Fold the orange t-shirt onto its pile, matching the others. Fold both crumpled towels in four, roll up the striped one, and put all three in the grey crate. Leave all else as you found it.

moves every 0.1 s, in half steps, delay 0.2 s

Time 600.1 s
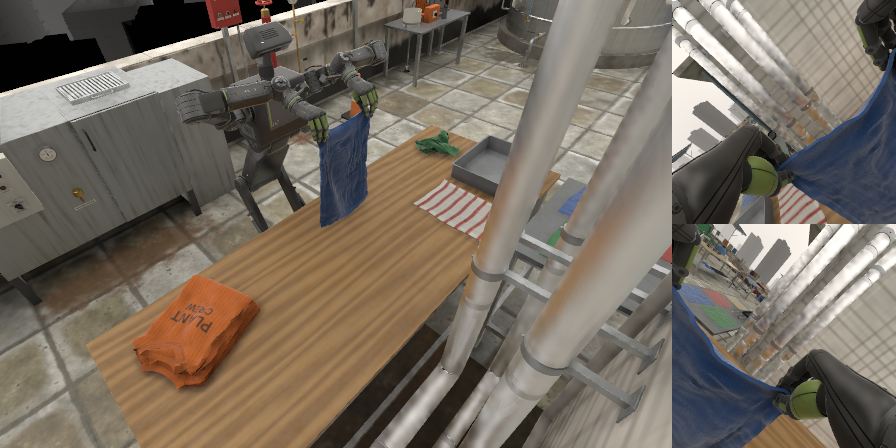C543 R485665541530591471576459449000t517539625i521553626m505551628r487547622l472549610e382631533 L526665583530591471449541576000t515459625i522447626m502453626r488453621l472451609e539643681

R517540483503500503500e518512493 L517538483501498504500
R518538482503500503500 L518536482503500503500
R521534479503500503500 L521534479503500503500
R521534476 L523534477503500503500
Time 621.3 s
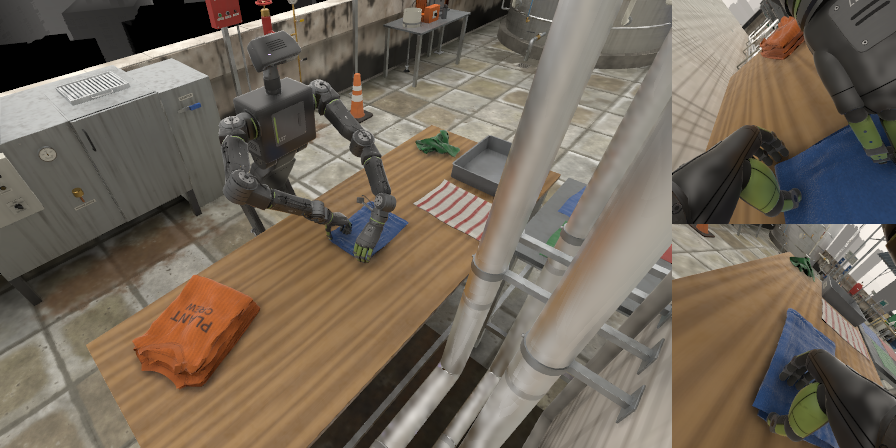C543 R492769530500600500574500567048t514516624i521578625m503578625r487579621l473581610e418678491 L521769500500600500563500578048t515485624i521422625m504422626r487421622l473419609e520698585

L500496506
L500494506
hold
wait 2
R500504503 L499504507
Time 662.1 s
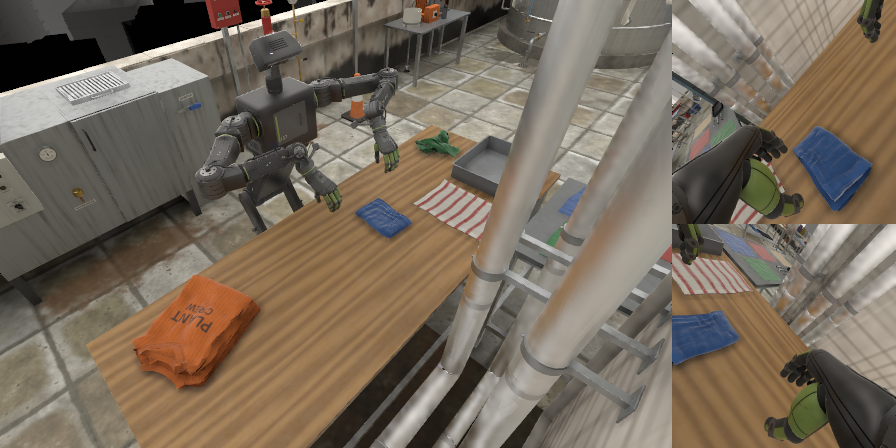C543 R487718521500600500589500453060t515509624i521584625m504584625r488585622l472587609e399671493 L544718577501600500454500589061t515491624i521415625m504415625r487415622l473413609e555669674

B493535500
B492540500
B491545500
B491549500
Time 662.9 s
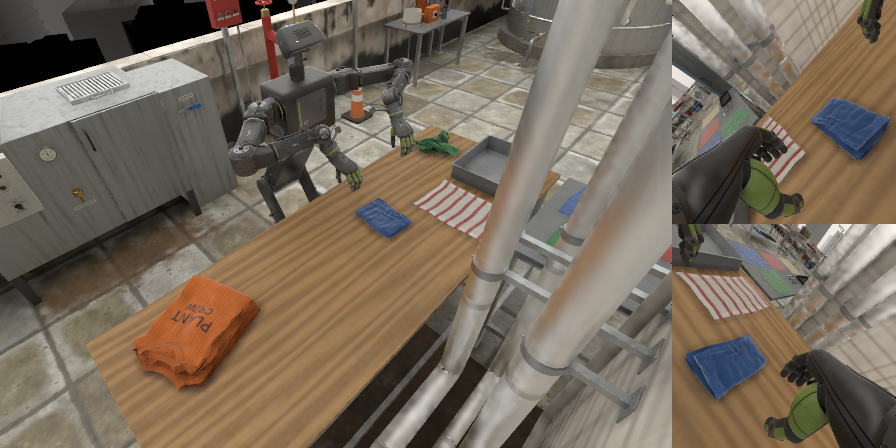C543 R509718553500600500588500453060t515509624i521584625m504584625r488585622l472587609e421671525 L566718610501600500454500589061t515491624i521415625m504415625r487415622l473413609e577669706

B488563500
B488564500
B488565500
B487565499
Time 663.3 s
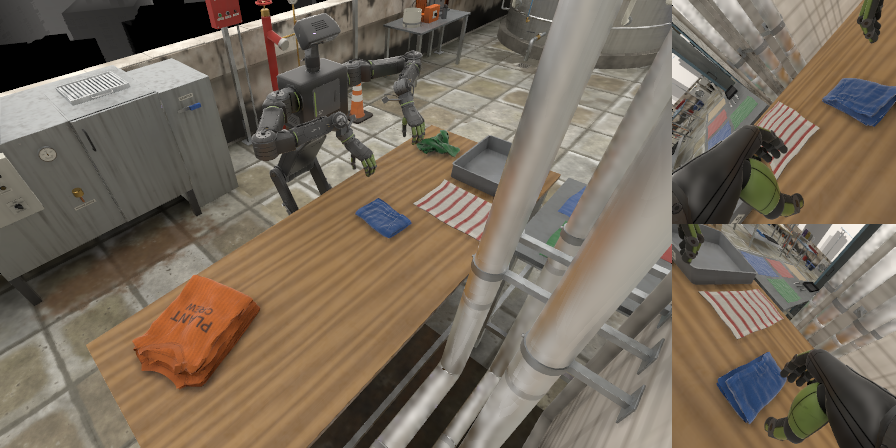C543 R525718576500600500588500453060t515509624i521584625m504584625r488585622l472587609e437671549 L582718633501600500454501589061t515491624i521415625m504415625r487415622l473413609e592669729

B487565499
R497496503 B488565500
B488564501
B488562500
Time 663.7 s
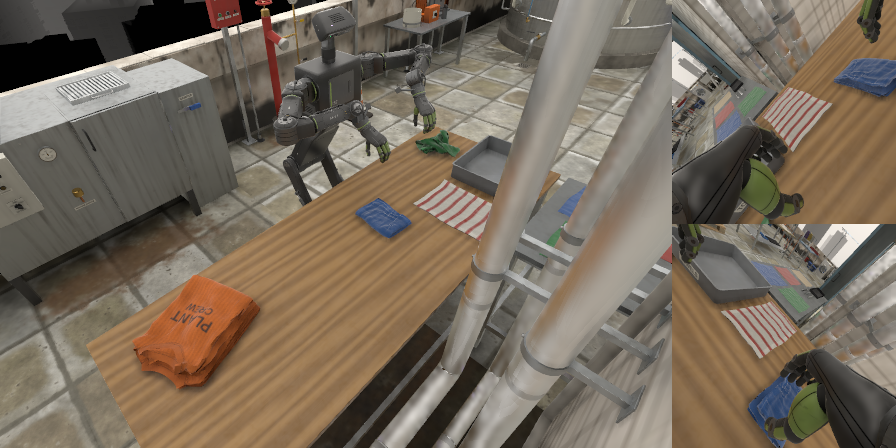C543 R539718598500600500588500453060t515509624i521584625m504584625r488585622l472587609e449671567 L596718654501600500454501589061t515491624i521415625m504415625r487415622l473413609e605669747

B488559500
B489556500
B490554500
B490550499
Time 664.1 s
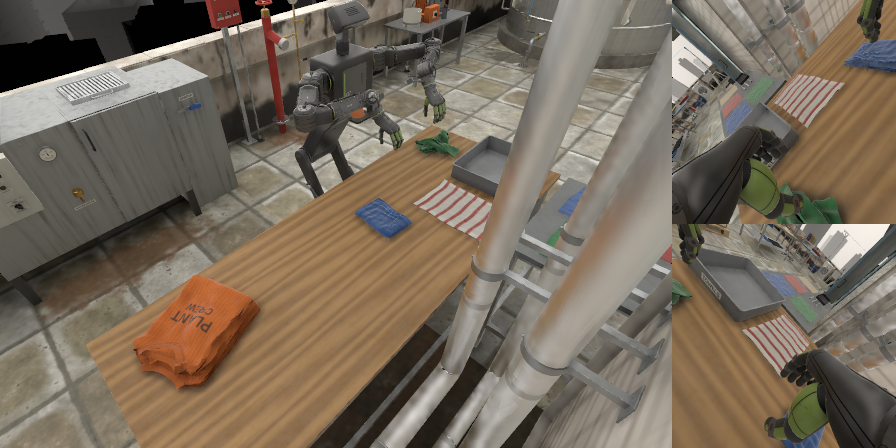C543 R557718623500600499588500453060t515509624i521584625m504584625r488585622l472587609e468671595 L614718680500600500454501589061t515491624i521415625m504415625r487415622l473413609e624669775

B491546500
B492542500
B493538500
B494532500
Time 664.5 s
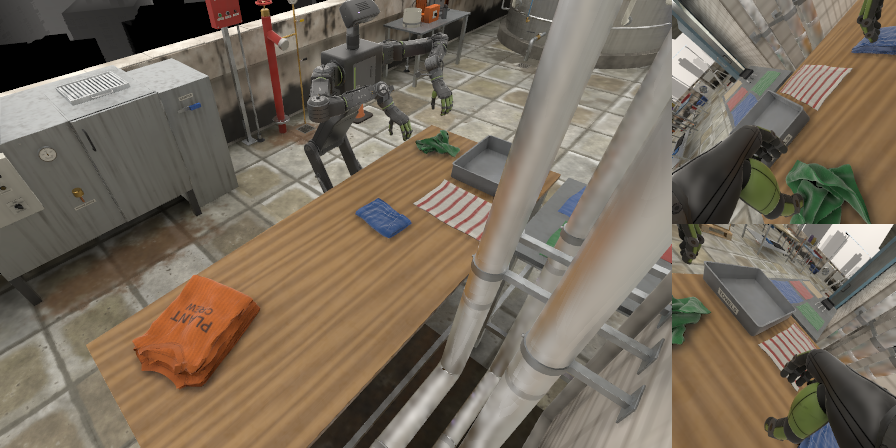C543 R568718641500600499588500453060t515509624i521584625m504584625r488585622l472587609e480671613 L625718697500600500454501589061t515491624i521415625m504415625r487415622l473413609e636669793

B495527500
B496522500
B497516500
B498510500
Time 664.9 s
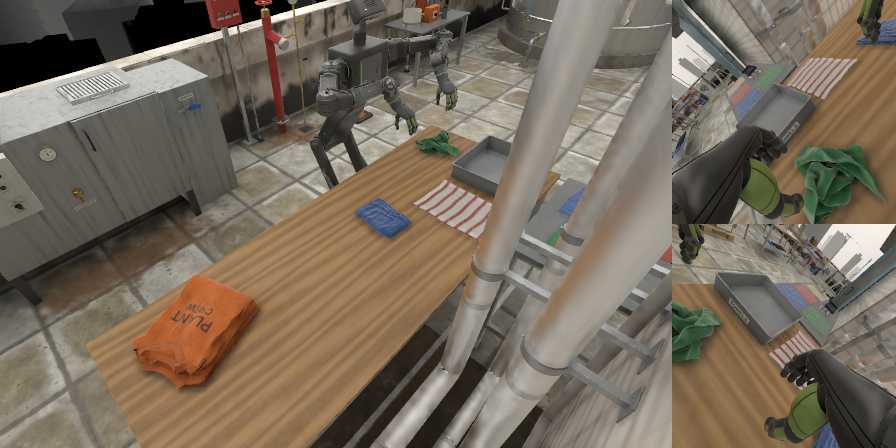C543 R576718651500600500588500453060t515509624i521584625m504584625r488585622l472587609e487671623 L632718708500600500454501589061t515491624i521415625m504415625r487415622l473413609e643669803

hold
hold
hold
hold
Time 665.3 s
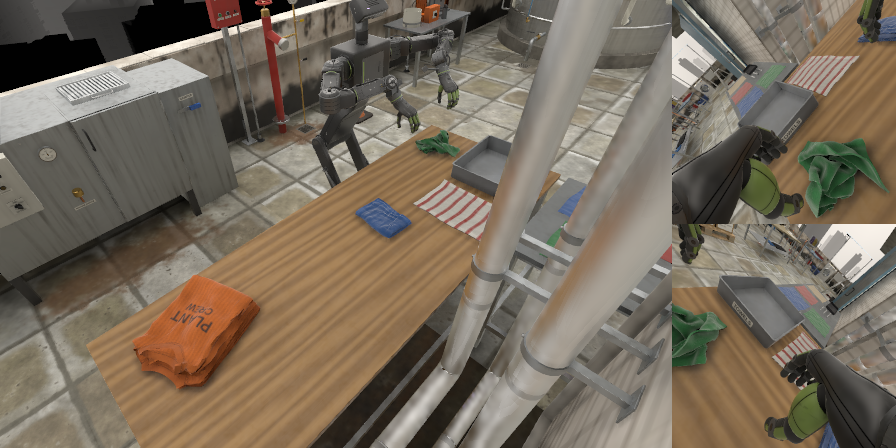C543 R577718653500600500588500453060t515509624i521584625m504584625r488585622l472587609e488671625 L634718710500600500454501589061t515491624i521415625m504415625r487415622l473413609e644669805

hold
hold
hold
hold
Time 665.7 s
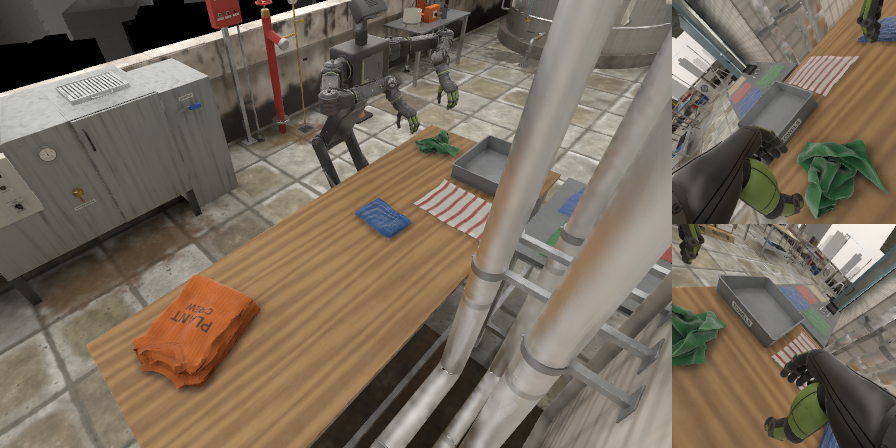C543 R577718653500600500588500453060t515509624i521584625m504584625r488585622l472587609e488671625 L634718710501600500454501589061t515491624i521415625m504415625r487415622l473413609e644669805

hold
R513502504500494497500r500499500l500499500 L490500501500494500500
R531506508499486493500t500501500i500499500r500498500 L483504503500486500500t500499500i500501500r500501500
R548512511497480489500t500506500i500497500m500498500l500499500 L475508503500478500500t500494500i500503500m500502500
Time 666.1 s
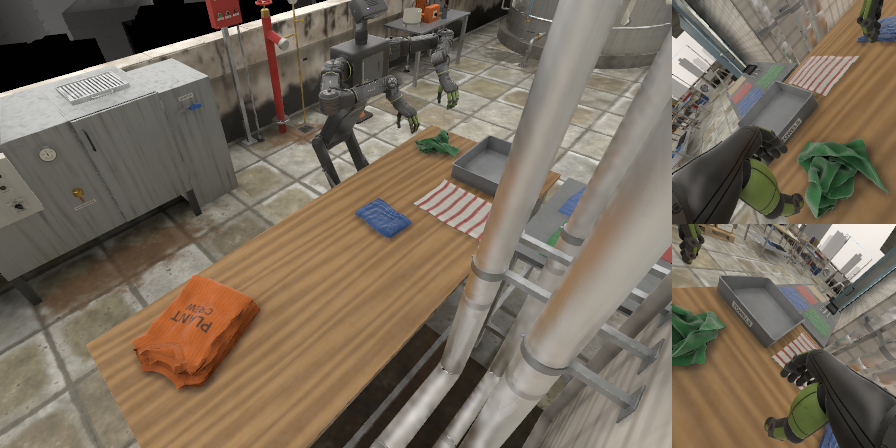C543 R578718653501600500589499455060t515509624i521584625m504584625r488585622l472587609e489672625 L633718710501600500452501588061t515491624i521415625m504415625r487415622l473413609e644669805

R561516513497474486500t500501500i500499500m500499500l500498500 L469512503500472500500t500499500i500501500m500501500r500502500l499501500
R566520515497472486500t500506500i500497500m500498500r500499500 L467514501500468500500m500501500r500501500
R565522517497472486500t499500500i500499500m500499500r500498500 L467516501500468500500t500501500m500501500r500501500l500501500
R562524517499472484500t500505500i500497500m500499500l500499500 L469518503500468500500
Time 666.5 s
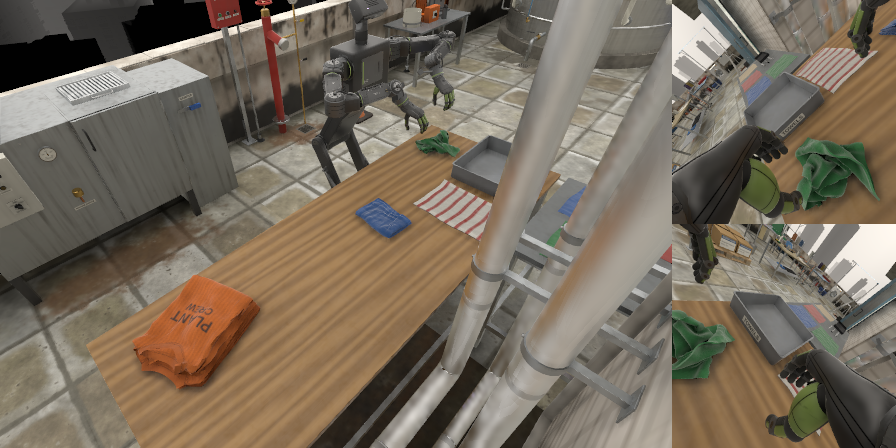C543 R591722656510600499595490472055t515513624i521582625m504583625r488583622l472584609e496676626 L627721710500600500436500577057t515489624i521417625m504416625r487416622l472414609e646670798

R559526517497470483500t500499500i500499500r500498500l500499500e531518506 L469520503500468500500t500499500i500501500r500501500l500501500
R558526518496470484500m500498500l500499500e531518506 L469522500500468500500
R557526520496472484500t500499500m500499500r500498500l500498500e534524508 L470522499500468500500r500501500
R554530520499472484500i500499500m500498500r500499500l500499500e533526510 L470524499500468500500m500501500
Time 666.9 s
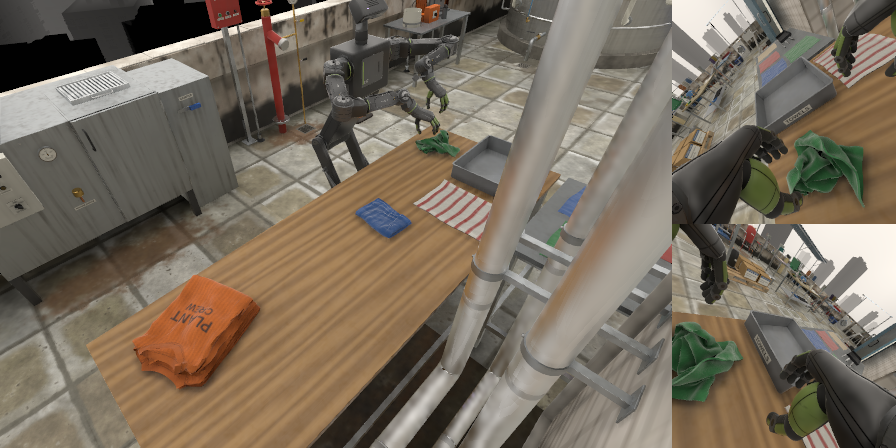C543 R605728660520598500598480494052t515514624i521580625m504582625r488581622l472583609e503680627 L621726710500600499419501559056t515489624i521417625m504417625r487417622l472415609e648673786

R552532521499472484500i500499500m500499500r500498500l500498500e537520511 L472526497500470500500t500499500i500501500r500501500l500501500
R550534521500472486500t500505500i500497500m500498500 L470528496501470501500t500494500i500503500m500502500e490520431
R547532521503470489500t500502500m500497500r500498500l500498500 L473528496500470500500t500499500i500501500m500501500r500501500e487510431
R540526517504474490500t500507500i500496500 L477526497500474500500m500501500e487504442
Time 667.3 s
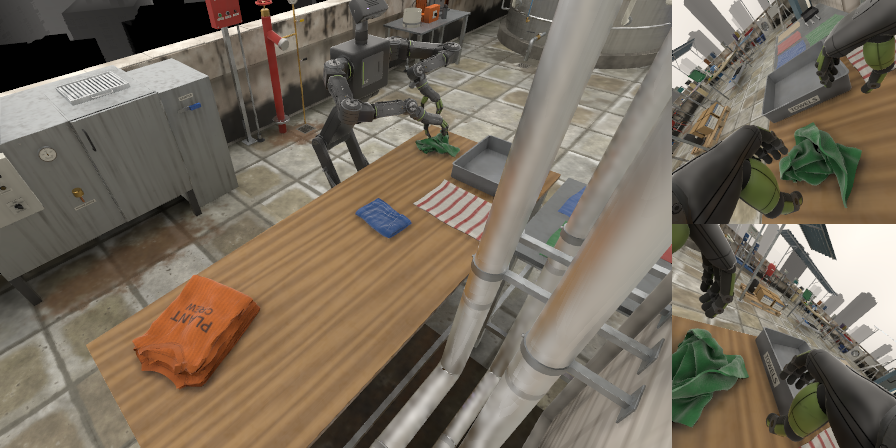C543 R618735665530595505594470515049t515515624i521579625m504580625r488579622l472581609e511684629 L615732709500600500408500538053t515487624i521419625m504418626r487418622l472416609e647678771

R531522514503482492500t500499500i500499500m500499500 L482522499500478500500e490504456
R527520513503484492500t500499500i500499500m500499500r500499500l500499500e538490513 L483520497500480500500i500501500m500501500r500501500l500501500e487508462
R527522513501484493500t500498500m500498500r500499500e533514515 L483520497500482500500e487508465
R527524513500484492500r500499500l500499500e520558520 L483522497500482500500e489502463
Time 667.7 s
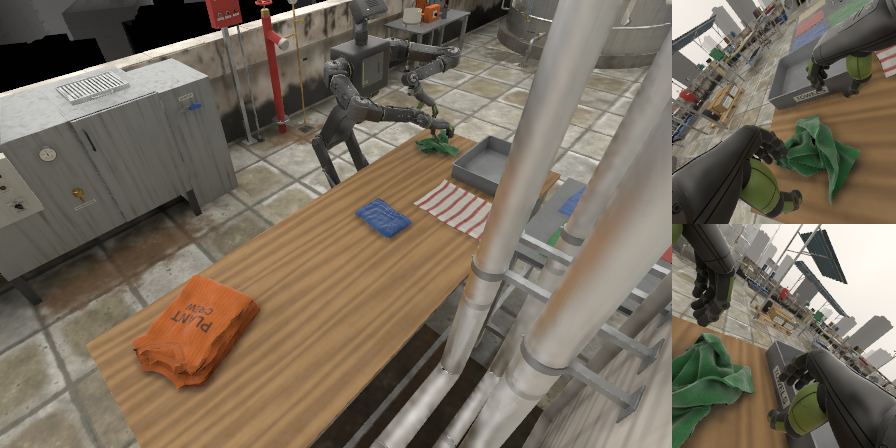C543 R625741668533593512589464528044t515518624i521576625m504578625r488578622l472580609e518682631 L611737709500600500403500523053t515487624i521419625m504419626r487418622l472417609e645678762

R524530518501482493500 L484524496500482500500e487504465
R525530517503480494500t500502500i500499500r500498500l500498500 L484526496500480500500t500499500m500501500r500501500e484508465
R531538520503476492500t500506500i500497500m500499500 L479534496501474501500e480512458
R534544523503472489500t500501500i500499500 L477538494500472500500l500501500e477516455
